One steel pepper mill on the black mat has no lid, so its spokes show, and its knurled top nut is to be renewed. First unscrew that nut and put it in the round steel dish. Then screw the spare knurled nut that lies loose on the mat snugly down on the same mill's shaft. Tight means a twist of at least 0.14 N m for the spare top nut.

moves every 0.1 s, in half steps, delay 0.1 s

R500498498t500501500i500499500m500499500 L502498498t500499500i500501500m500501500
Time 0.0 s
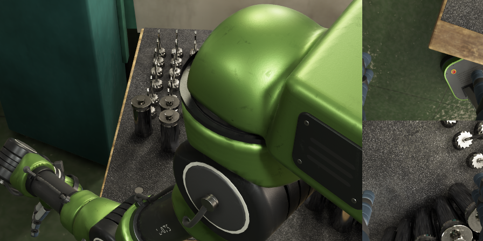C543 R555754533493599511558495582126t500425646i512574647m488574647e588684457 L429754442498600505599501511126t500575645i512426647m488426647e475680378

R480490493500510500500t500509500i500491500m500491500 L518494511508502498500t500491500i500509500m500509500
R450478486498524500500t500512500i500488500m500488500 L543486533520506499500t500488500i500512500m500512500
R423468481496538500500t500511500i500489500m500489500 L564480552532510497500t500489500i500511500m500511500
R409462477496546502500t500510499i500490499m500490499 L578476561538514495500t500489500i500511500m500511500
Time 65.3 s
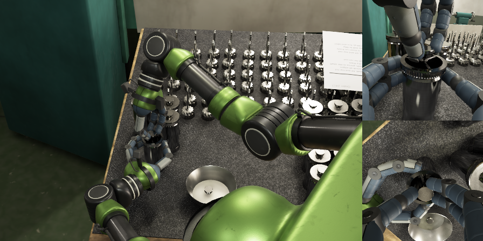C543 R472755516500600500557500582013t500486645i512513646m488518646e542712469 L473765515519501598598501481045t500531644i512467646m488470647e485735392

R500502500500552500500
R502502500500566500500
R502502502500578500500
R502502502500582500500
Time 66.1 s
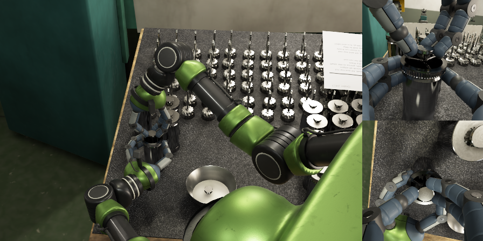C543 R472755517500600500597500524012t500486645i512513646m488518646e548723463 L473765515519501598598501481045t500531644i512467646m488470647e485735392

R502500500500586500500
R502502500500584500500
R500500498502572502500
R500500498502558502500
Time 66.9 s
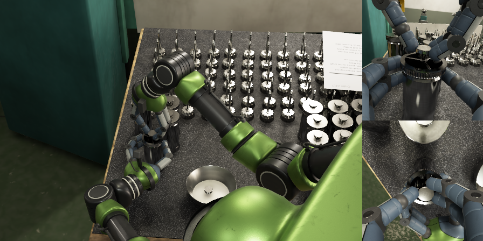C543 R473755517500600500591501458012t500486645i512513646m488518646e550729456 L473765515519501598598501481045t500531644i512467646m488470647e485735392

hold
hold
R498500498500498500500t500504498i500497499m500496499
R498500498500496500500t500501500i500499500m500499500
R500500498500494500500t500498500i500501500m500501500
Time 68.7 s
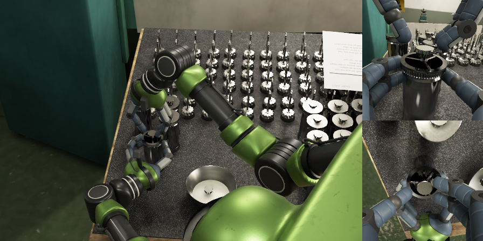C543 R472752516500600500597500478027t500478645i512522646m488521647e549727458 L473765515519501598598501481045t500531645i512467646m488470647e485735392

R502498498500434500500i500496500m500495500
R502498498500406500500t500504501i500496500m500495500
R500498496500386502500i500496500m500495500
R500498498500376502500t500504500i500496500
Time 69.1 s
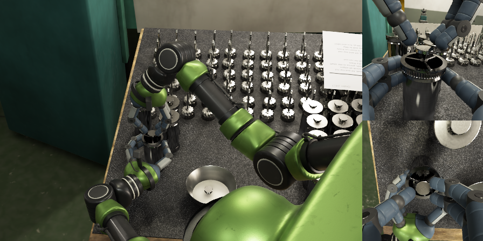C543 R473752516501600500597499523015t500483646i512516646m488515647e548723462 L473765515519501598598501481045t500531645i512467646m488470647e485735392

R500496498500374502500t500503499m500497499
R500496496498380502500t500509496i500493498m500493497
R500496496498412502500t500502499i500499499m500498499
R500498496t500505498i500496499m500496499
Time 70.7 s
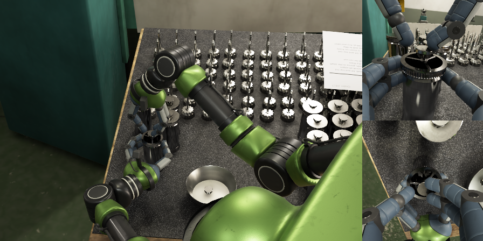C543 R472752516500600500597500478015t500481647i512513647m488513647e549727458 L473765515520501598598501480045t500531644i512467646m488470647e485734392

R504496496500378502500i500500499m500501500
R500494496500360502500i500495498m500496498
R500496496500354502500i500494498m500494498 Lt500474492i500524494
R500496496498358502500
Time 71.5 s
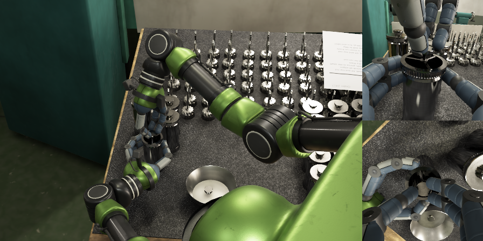C543 R473753516500600500559500581011t500486646i512513647m488514647e543713469 L473765515519501598598501481045t500531645i512467646m488470647e485735392

R500508500500626500500m500499499
R500506500500644500500
R500506502500650502500
R500506502502644502500t500502500
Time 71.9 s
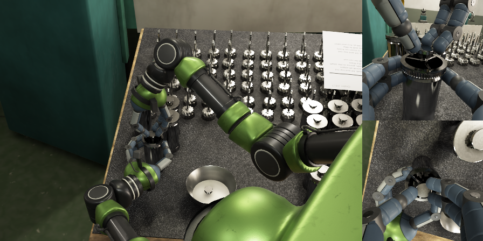C543 R473754516502600500596499529011t500485646i512513646m488514646e547721464 L473765514520501598598501480045t500531645i512468646m488470647e485735392

R498504502502606504500m500498500
R498504502502562504500
hold
Rt500502499
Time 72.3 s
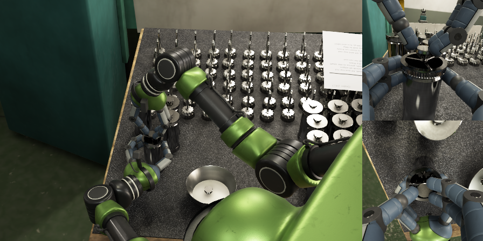C543 R473754516500600500597500476011t500486646i512514646m488515647e549728457 L473765514520501598598500480045t500531645i512468646m488470647e485735392

Rm500496499
Ri500499500
R502500500
R502492500m500495499
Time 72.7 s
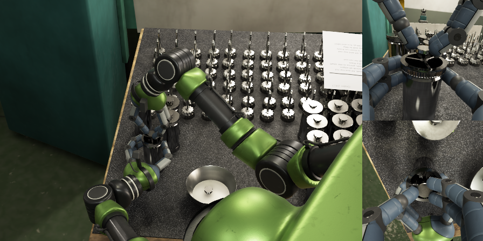C543 R472754516500600500596500473011t500486645i512514646m488515647e549728457 L473765514520501598598500480045t500531645i512468646m488470646e485735392

R502488500500476500500i500498501
R502488500500432500500
R502492500500390500500t500501500i500499500
R502494500500366502500t500499500i500500499
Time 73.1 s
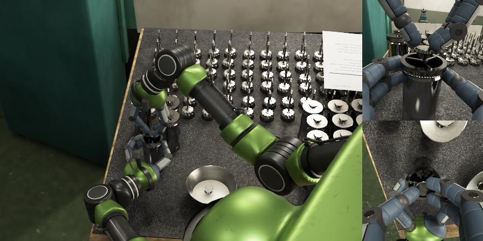C543 R473752516501600500600499493007t500487645i512512647m488511646e549727458 L473765514520501598598500480045t500531645i512468646m488470646e485735392

R500496498500356502500m500499499
R500496498500352502500m500501500
R500502496498376504500i500501500m500502500
R500510498498420502500
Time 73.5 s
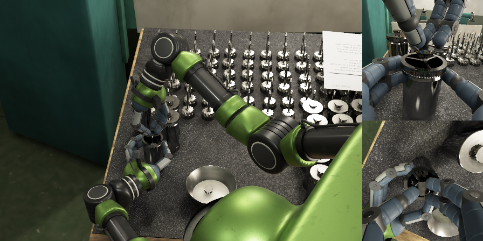C543 R473752516501600501575498566008t500486645i512512646m488510646e545718466 L473765514520501598598501480045t500531645i512468646m488470646e485735392

R500516498498486502500
R500512500500556500500
R502510500500608500500t500499501m500501501
R502508502500636500500
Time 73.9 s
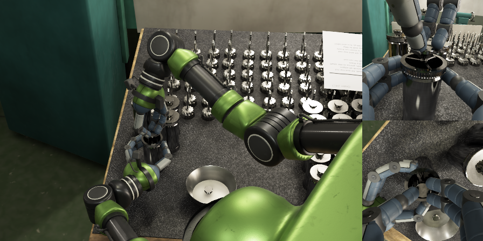C543 R473753516501600500577499564009t500487645i512513646m488512646e545717467 L473765514520501598598500480045t500531645i512468646m488470646e485735392

R502508502500648502500
R500508502500650502500t500502499i500497499m500498499
R500502502502626502500t500503499i500496499m500497499
R500494502502584502500t500503499
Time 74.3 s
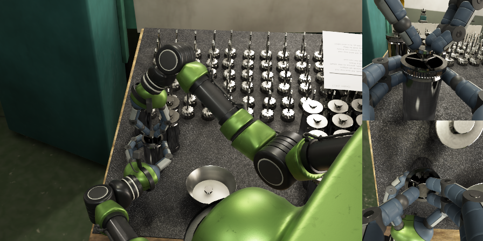C543 R473753516501600499600499499008t500487644i512512646m488512646e549725461 L473765514520501598598500480045t500531645i512468646m488470646e485735392

R500488502502518502500t500503499
R500490500500448502500
R500492498500396502500t500501500
R500494498500366502500t500499501i500500499m500499500 L504504500
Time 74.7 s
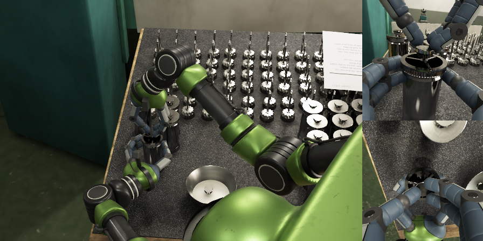C543 R473752516501600500600499502004t500490644i512510646m488511646e549726460 L473765514520501598598500480045t500531645i512468646m488470646e485735392

R500496498500356502500t500498501i500501500
R500496500500352502500t500496502i500503501m500503501
R500502498498376504500t500497501
R500510498498420504500
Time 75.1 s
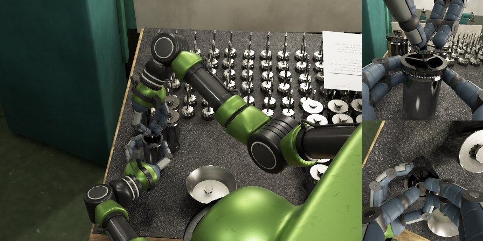C543 R473752516501600501575499566007t500487645i512511646m488511646e545718466 L473765514520501598598501480045t500531645i512468646m488470646e485735392

R500516498498486502500
R502512500500556500500
R502510500500606500500
R502508502500636500500
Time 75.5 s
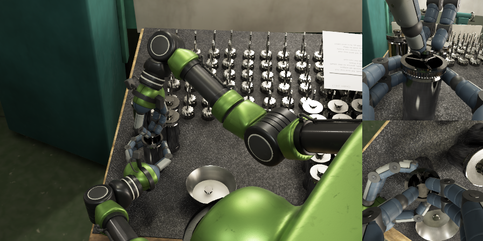C543 R473753516500600500571500570009t500486645i512512646m488512646e544714468 L473765514520501598598501480045t500531645i512468646m488470646e485735392

R500508502500648500500
R500508502500652502500
R498502502502628502500
R498492502502582504500
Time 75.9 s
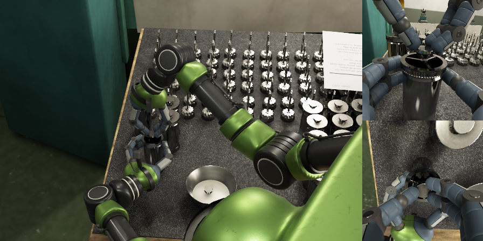C543 R473753516501600499600499499009t500486645i512512646m488513646e549725461 L473765514520501598598500480045t500531645i512468646m488470646e485735392

R500488502502516502500t500499501
R500490500502448502500
R502492498500396500500 L502504500498498500500
R502494498500366502500t500501500
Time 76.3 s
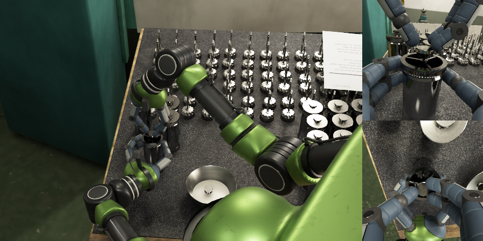C543 R473752516501600500600499493010t500485646i512512646m488513647e549727458 L473765514520501598598500480045t500531645i512468646m488470646e485735392

R500496498500356502500
R500496498500352502500
R500502498498376502500
R500510498498420502500
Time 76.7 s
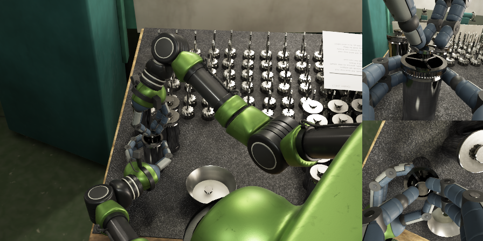C543 R473752516501600501575498566010t500486646i512512646m488513647e546718466 L473765514519502598598500481045t500531645i512468646m488470646e485735391

R500516498498486502500
R500514500500556502500
R502510502500608500500t500499500
R502510502500636500500
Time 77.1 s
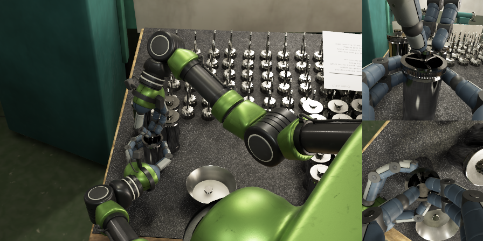C543 R473753515500600500571500570008t500488645i512512646m488513647e544715468 L473765514519502598598500481045t500531645i512468646m488470646e485735391

R500510502500648500500t500498501
R500510502500652502500
R500508502500628502500t500497501m500499500 L500504502500500500500
R500508502502582504500t500497502 L500504502
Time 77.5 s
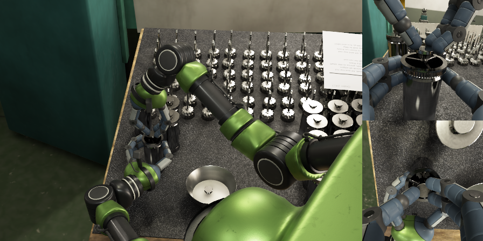C543 R473753516501600499600499499008t500488644i512512646m488514647e549725461 L473765514519502598598500481045t500531645i512468646m488470646e485735392

Rt500496502
R498508502502516502500
hold
Rt500497501i500501500
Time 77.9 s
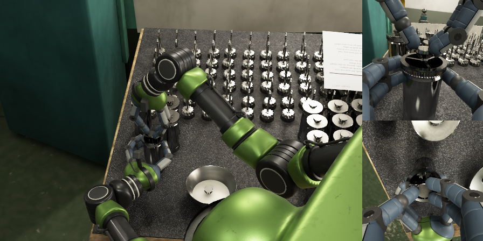C543 R473754516500600500597500474011t500486646i512512646m488514647e550728457 L473765514519501598598500481045t500531645i512468646m488470646e485735392

R500506500m500497499
R500504500
R500496500m500496499
R502488500500494500500t500501500
R502486500500456500500t500502500
R502488498500412500500t500502499
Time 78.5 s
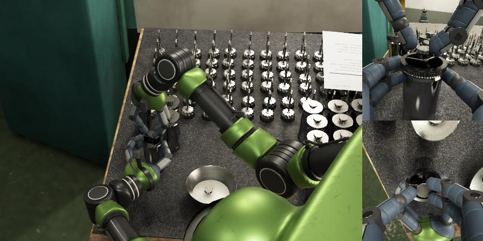C543 R473753516500600500597500474013t500483646i512513646m488514647e550728457 L473765514519501598598500481045t500531645i512468646m488470646e485735392

R502494498500376500500t500502499m500499500
R500496498500358502500m500501500
R500498498500352502500
R500498498498358504500
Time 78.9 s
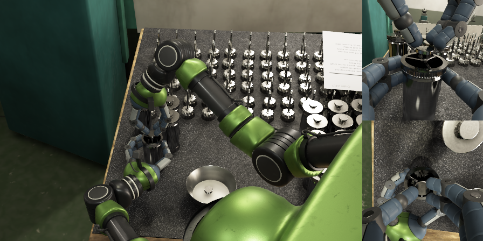C543 R473752516502600500595498531009t500486645i512513646m488511646e548722463 L473765514519501598598500481045t500531645i512468646m488470646e485735392

R500506498498398504500
R500514498498450502500
R500516498500524502500
R500512500500584500500
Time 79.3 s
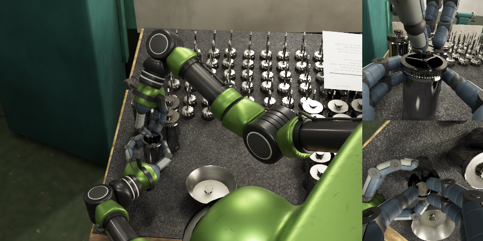C543 R473753516500600500559500580009t500486645i512513646m488512646e543714469 L473765514519501598598500481045t500531645i512468646m488470646e485735392

R502510502500624500500
R502508502500642500500m500501501
R500508504500650500500
R500506502500644502500t500499501
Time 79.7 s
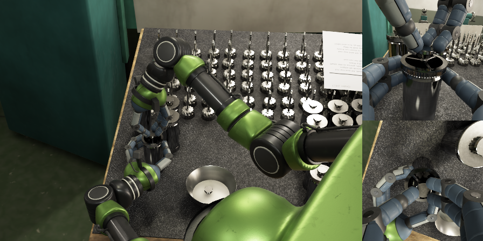C543 R473754516501600500592499539009t500486645i512513646m488513646e547722464 L473765514519501598598500481045t500531645i512468646m488470646e485735392

R500498502502606502500
R500490502502554502500
R500488502502482502500t500499501i500499500
R500490500502420502500m500499500
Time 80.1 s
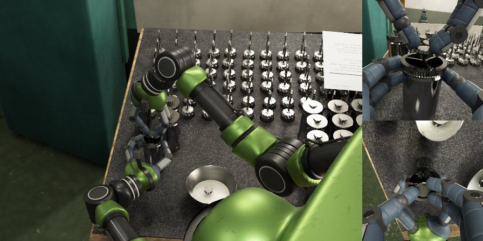C543 R473753516501600500597499478011t500486646i512513646m488514647e549727458 L473765514519501598598500481045t500531645i512468646m488470646e485735392

R502494498500378502500
R500496498500360502500t500501500
R500496498500352502500
R500498498498358502500
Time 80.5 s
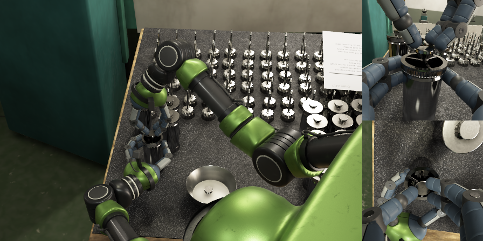C543 R473752516501600500592499540010t500486646i512512646m488513647e546720465 L473765514519501598598500481045t500531645i512468646m488470646e485735392

R500506496498396502500
R500516498498450502500
R500516498500524502500
R502512500500584500500
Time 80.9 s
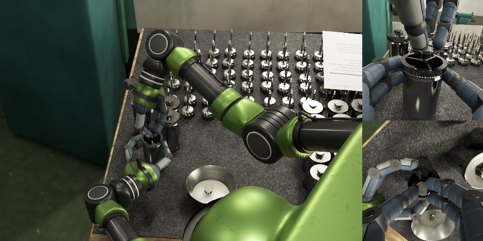C543 R473753516500600500559500581009t500487646i512512646m488513647e543713469 L473765514519501598598500481045t500531645i512468646m488470646e485735392

R502510502500624500500t500499500
R502510504500644500500
R500510504500650502500
R500506502500644502500
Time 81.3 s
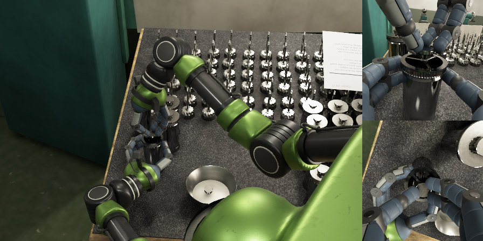C543 R473754516501600500592499539009t500486645i512512646m488513647e547721464 L473765514519501598598500481045t500531645i512468646m488470646e485735392

R500498502502606502500
R500490502502554502500i500501500
R500488502502482502500m500500499
R500490500502420502500t500499500
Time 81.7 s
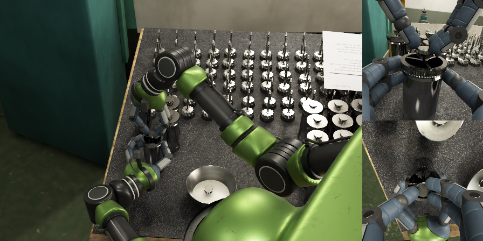C543 R473753516501600499598499478010t500486645i512512646m488513647e549728458 L473765514519501598598500481045t500531645i512468646m488470646e485735392

R502494498500378502500
R500496498500360502500t500501500
R500496498500352502500t500501500m500500501
R500498498500358502500
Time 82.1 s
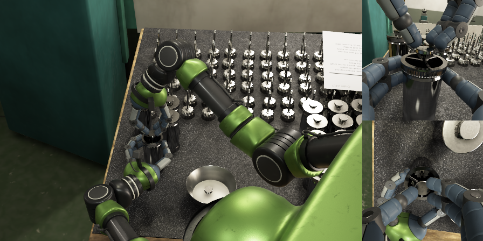C543 R473752516501600500592499540010t500486645i512513646m488513646e546720465 L473765514519501598598500481045t500531645i512468646m488470646e485735392

R500506498498396502500
R500516498498450502500
R500516498498524502500
R502512500500584500500
